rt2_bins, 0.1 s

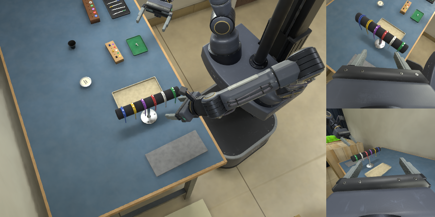R 353 -351 233, 84 54 -7, 54 -84 4, 110. L 515 33 221, 22 -61 -77, -94 -34 0, 80. Camera 943 488 1402, -29 -36 -89, -80 60 2

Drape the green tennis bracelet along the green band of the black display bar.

1 128 128 128 128 128 128 0 128 128 128 128 128 128 69
